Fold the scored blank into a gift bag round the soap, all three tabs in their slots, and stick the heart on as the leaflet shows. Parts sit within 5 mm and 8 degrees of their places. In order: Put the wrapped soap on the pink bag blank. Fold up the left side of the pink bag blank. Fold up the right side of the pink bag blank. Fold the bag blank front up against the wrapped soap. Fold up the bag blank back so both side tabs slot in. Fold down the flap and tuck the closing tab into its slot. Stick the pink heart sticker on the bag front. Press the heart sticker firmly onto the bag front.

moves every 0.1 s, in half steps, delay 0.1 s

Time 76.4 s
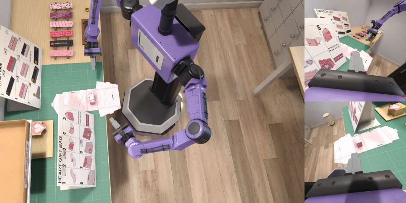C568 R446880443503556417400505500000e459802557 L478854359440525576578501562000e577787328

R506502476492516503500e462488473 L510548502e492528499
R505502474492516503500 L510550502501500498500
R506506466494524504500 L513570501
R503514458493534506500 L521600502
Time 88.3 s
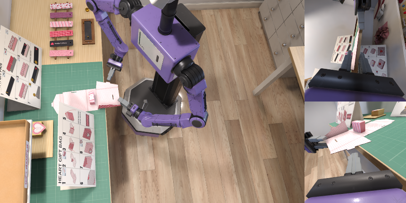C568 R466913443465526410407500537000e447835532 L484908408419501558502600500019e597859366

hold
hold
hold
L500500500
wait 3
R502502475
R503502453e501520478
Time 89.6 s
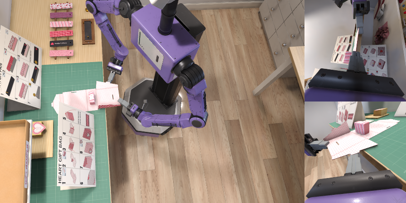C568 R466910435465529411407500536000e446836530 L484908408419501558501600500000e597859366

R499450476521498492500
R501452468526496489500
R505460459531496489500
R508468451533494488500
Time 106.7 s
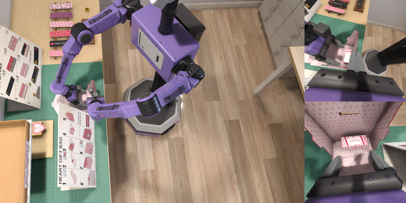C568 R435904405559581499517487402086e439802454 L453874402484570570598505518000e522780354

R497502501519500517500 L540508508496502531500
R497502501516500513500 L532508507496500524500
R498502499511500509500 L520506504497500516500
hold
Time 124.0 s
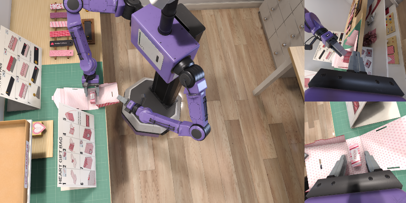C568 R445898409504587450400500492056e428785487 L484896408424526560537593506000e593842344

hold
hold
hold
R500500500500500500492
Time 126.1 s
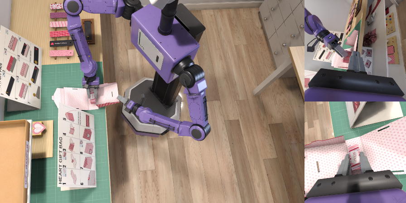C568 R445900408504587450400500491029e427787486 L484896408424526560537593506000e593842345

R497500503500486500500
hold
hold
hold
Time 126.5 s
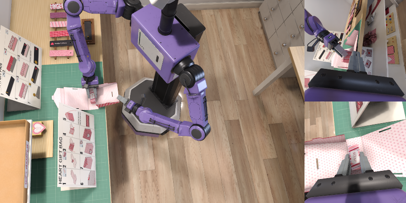C568 R445900408507587451401500485029e428785484 L484896408424526560537593506000e593842345

R500500500500498500523
hold
hold
hold
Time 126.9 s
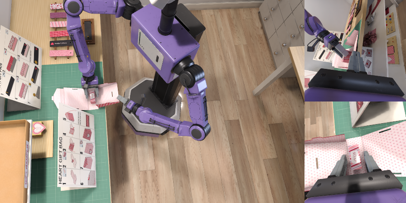C568 R444900409508587451401500484052e428784483 L484896408424526560537593506000e593842345

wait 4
R498476514
R494452528
R487436540501500498500
R481438544502500494500
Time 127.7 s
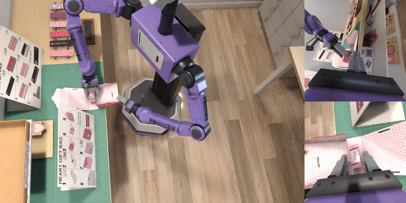C568 R444898410508587451401500484052e428782485 L484896408424526560537593506000e593842345

R466456544508500486500
R449474543513500480500
R433488541515500474500
R424496539514500471500
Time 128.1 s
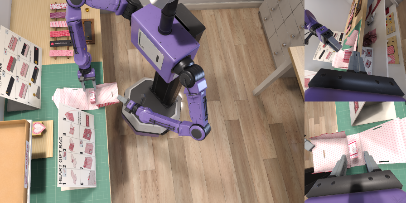C568 R440890417512587453401505484052e433769483 L484896408424526560537593506000e593842345

R423504537507498473500 L499498502500502496500
R424512535499494478460 L497492503501502494500
R426520536489492485460 L494486504501504487500
R426524536481490494460 L488480502503502482500
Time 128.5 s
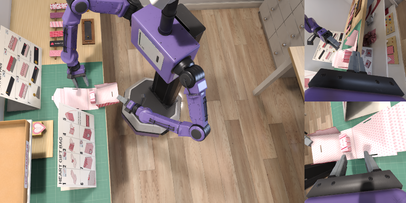C568 R429890422525587457403520484048e437766473 L484896408425527560538592506000e592842344

R425526533474492500483 L485476500505502474500
R425528529472492503500 L481470498504500469500
R426534520471494503500 L477466497505500463500
R428540511471496503500 L476464496506500461500
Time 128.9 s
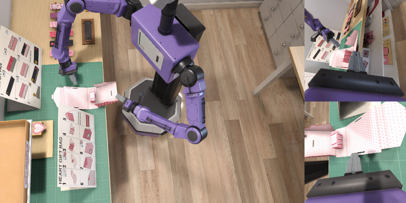C568 R418893427530581449405521477000e431775481 L482892409429534562548587507000e585834337

R431548499471496501500 L472464494507500459500
R437550490473498502500 L470466494507502459500
R454540491480498502500 L468466493507502457500
L466468492507502457500
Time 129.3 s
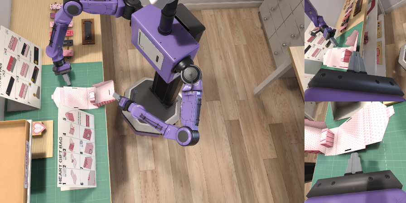C568 R406901427531572438406516471000e426793488 L477886408438547563567574510000e566813329

L464470493506500457500
L462472492506500457500
L457474493506500457500
L456476492506500457500
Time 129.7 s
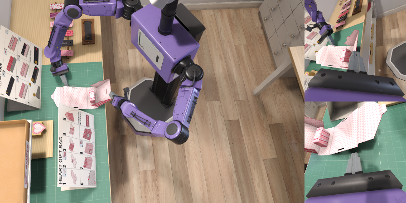C568 R404903427531569435406514470000e426795488 L473881407448556565580559512000e553799330

L454478491505500457500
L453480493505500457500e418428559
L453484493507500457500e424444561
L453486493507498457500e428458563
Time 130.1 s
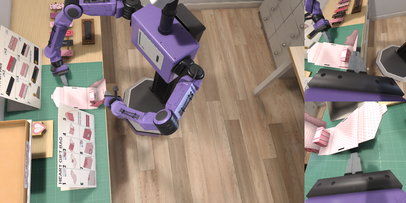C568 R404903427531569435406514470000e426795488 L466877406462564567591540513000e540785338

L453490493506498457500e429470563
L450492494506498457500e431484564
L450496494506500457500
L452498495505500459500
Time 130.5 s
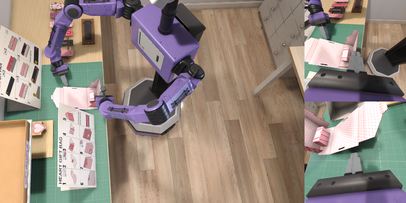C568 R404903427531569435405514470000e426795488 L459875404476568569597519515000e529779347

L456500496504500460500
L460504498504500465500
L466506498504500469500
L472506499505500474500
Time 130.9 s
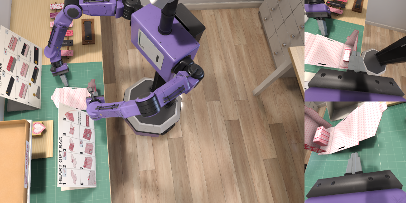C568 R404903427531569435405514470000e426795488 L452874403490569571599498515000e520781355

L480506500502500479500
L487506501502500486500
hold
hold
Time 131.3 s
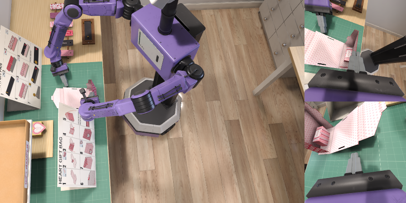C568 R404903427531569435405514470000e426795488 L448874402498569572598486516000e516786360

L501504503501502498500
L503504503
hold
hold
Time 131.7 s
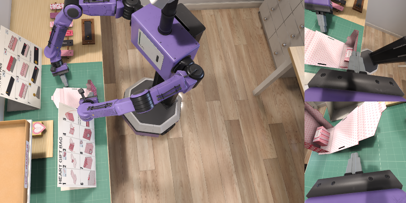C568 R404903427531569435406514470000e426795488 L447874402500569572598485515000e515787361

R499500493 L501502503502500496500
R500500485 L499502502
R502498475
R504494471
R507488475
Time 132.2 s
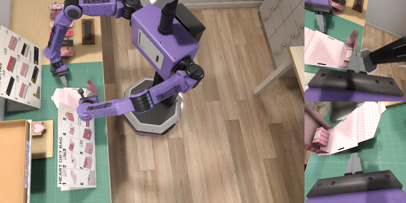C568 R404903424531569435406514470000e426795487 L447874402500569572597483515000e515787361

R511482481 L501502503
R514476488
R518468494
R526460500e504452511
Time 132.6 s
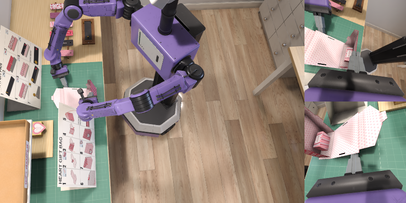C568 R405901422531569435405514470000e426793486 L447874402500569572597483515000e515787361

R533450503e506442511
R543446506
R549446508
R555450508
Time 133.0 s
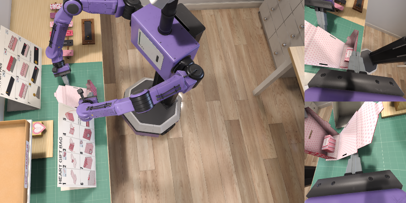C568 R409894422530570435405514471000e427785488 L447874402500569572597483516000e515787361

R560456508
R563462510
R564470508499498497500
R556476502501496492500
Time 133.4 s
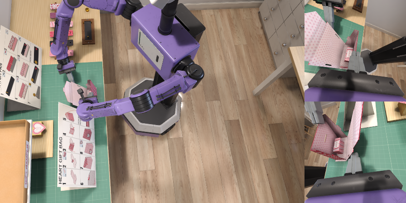C568 R419886424530570435405514471000e429775493 L447874402500569572597483515000e515787361

R545480497502492486500
R534482493502488479500
R527484488502484475500
R525482476504480471500
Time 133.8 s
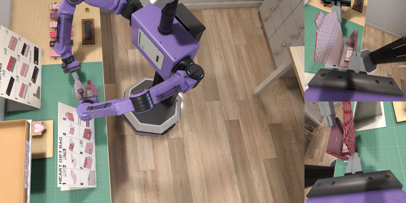C568 R426883423537568437408520467000e430773491 L447874402500569573597483515000e515788361

R525478463504476469500
R526478444504474471500
R528478429504474476500
R529484428500480489500
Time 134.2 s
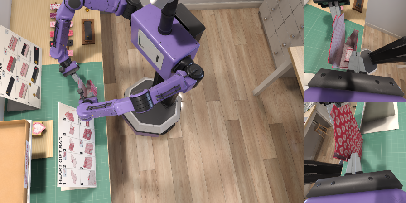C568 R429881419552563442415533459000e430775485 L447874402500569572597483515000e515787361

R530488435499488502500
R528494449497496512500
R525496461497500516500
R522498475497500516500
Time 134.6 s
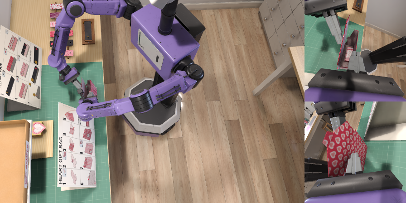C568 R434879409559561448420536452000e431777477 L447874402501569573597483515000e515787361

R518498484497500516500
R514500493
R510500498498500510500
R506500501
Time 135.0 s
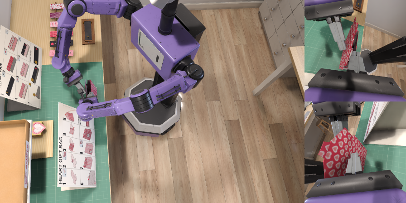C568 R437878405554565447418528451000e433774475 L447874402501569572597483515000e515788361

hold
hold
hold
R503500499 L500502504499500508500
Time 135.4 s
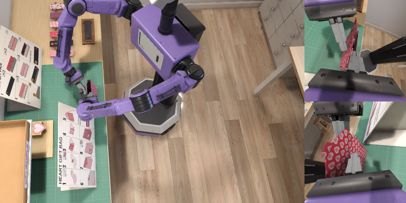C568 R437878405552566446417526451000e433773476 L447874403501569572597483515000e515787361

R504500495 L499500506497500516500
R506500492 L499500508494500524500
R506500492 L499500508494500528513
R503500493 L496500509494500530500
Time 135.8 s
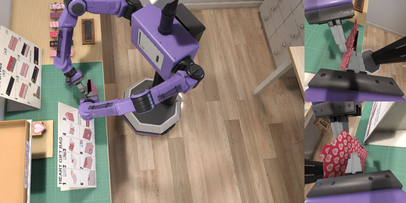C568 R438878405552566446417526451000e433773475 L447874403496570571598491515003e516786360

L497500507494500530500
R500500500 L497498507494500530500
R500500504 L499498506494500528500
R499500506 L499496506496500529500
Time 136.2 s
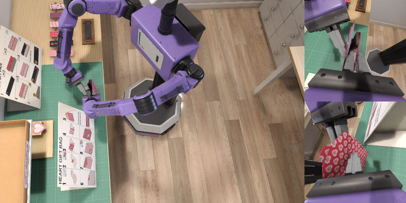C568 R438878404552566446417526451000e433773475 L446875405483571569598508515013e519782356

R499500508 L499496508496500529500
R501500509499500502500 L501498507496500529500
R503500508500500504500 L501498507494500528500
R506500507499500506500 L503498508495500526500
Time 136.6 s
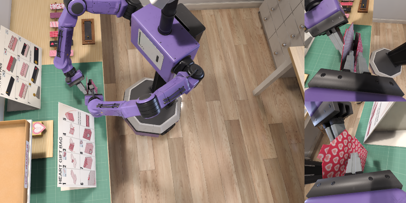C568 R438878405552566446417525451000e433772476 L446874406473569567596523515013e523781352

R509500504499500508500 L503500508495500526500
L503500508497500527500
R508500501499500506500 L501500507496500529500
L501498507496500529500
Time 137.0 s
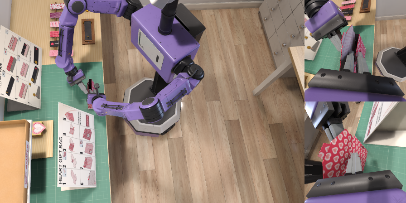C568 R439878406549568446416522451000e434771477 L447874407463566566592537514013e526783348

L501498509496500529500
L501498509496498529500
L502498510494500528500
L502498510495500526500
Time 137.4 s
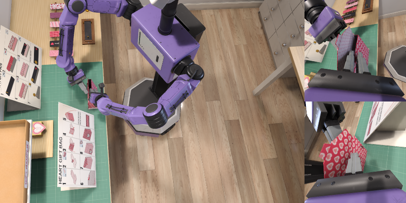C568 R439878406549569446415521451000e434770477 L447874408453561564585551513013e531788343

L503498508495500526500
L501500507497500527500
L501500507497500527500
L498500504
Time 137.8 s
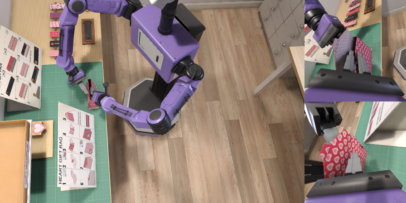C568 R440878406549569446415521451000e434770477 L447874409446556563578561512013e534793340

L497500503499500508500
L493500501500500500500
L492502499502500496500
L494502499
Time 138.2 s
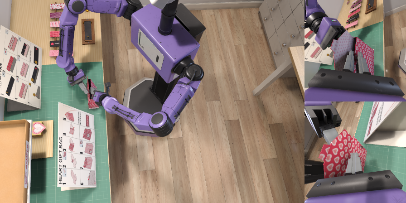C568 R439878406548569446415521451000e434770477 L447874410444554563575565512013e537797338

hold
hold
hold
R492500508500498489500 L512494492
R484496513503500484500 L529486484
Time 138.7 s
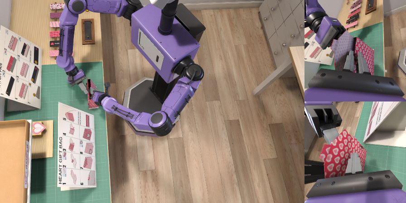C568 R439878406548569446415521451000e434770477 L447874409444554563575565512013e536797338

R480486515501504487500 L541478474501498498500
R486470513497512501500 L548474468502500494513
R493454510493520517500 L540470456509502484500
R501442509493524527500 L527468442516506472500
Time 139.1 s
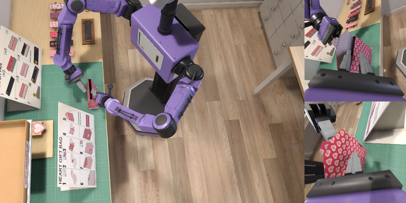C568 R437876408550566444415525454000e433771478 L452871406444554563576564512026e541794336

R503436508492528534500e528426571 L514464432521508461500
R503434508491528535500e529434580 L503462427525508456500
R503434508491530535500 L490462437527510453500
R504432511491528535500 L477460451527510453500
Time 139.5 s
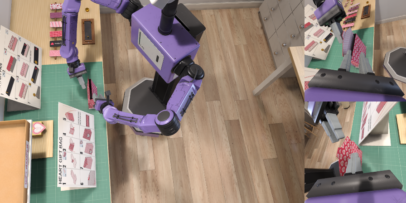C568 R437865409526570434405505468000e438759492 L455865395459556572588544516026e542783337

R507432509491528535500 L464462472527510453500
R506436511492526534500 L458464486524508454500
R505452509495520526500 L465474496519506467500
hold
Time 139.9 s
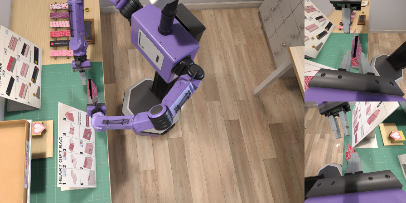C568 R438856410506570429403489480000e439758507 L450860391474554580596522516026e535783341

R499488502
hold
hold
hold
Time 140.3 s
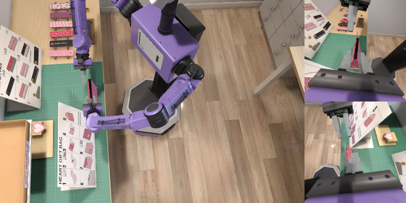C568 R438854411500570429403484484000e439761514 L448859391478552582597516516026e531784344

R509500495 L497506512
R515502489 L494514524
R523502482 L492522534
R524502480499502502500 L492526538500502500500
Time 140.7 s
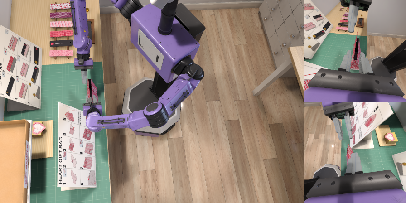C568 R439854410500570429403484484000e437763514 L447860393478552582597516516026e530785345

R518502484 L492526540
L492524538
L494518530
R504500500 L497510516500500500474
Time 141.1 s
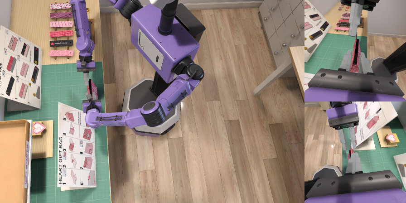C568 R442854408499570429403483485000e436766514 L446864398479552583598516515026e527787346

R513502501
R523504501
R531506504 L500500500
R536506507
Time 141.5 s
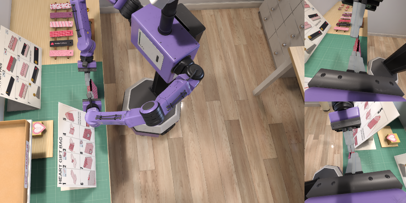C568 R444855408499570428403483485000e435768515 L446864400479552583598516515000e526788347

R536508507
R534512506
R523520503
R508526501
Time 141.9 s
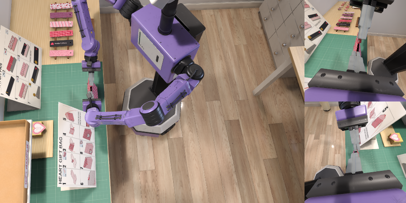C568 R449856409499570428403483485000e434773517 L446864400479552583598516515000e526788347

R498522499
R492518499
R490508498
hold
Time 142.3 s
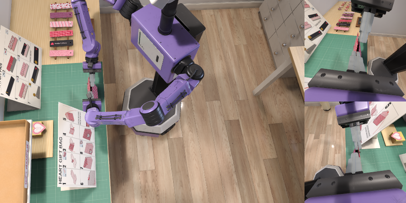C568 R448859409499570428403483485000e432776517 L446864400479552583598516515000e526788347

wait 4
R500500500
hold
hold
R502500501
R512498503
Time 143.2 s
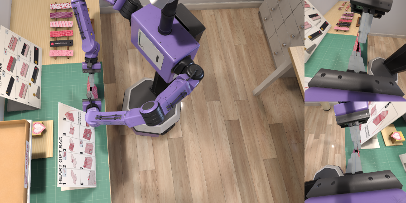C568 R448859408499570428403483485000e432775517 L446864400478552582598516515000e526788347

R525492508
R529480523
R526468535
R516470533
